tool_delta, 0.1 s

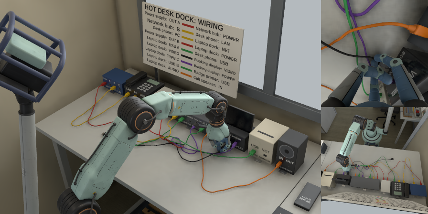R 169 1164 1304, 9 99 6, 82 -11 56, 15, tips 0 28 102, 7 4 146, -8 4 147. Base. Camera 1179, -4 58 81, 100 7 0

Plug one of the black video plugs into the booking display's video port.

R502497500500501495498i498499499m502500499
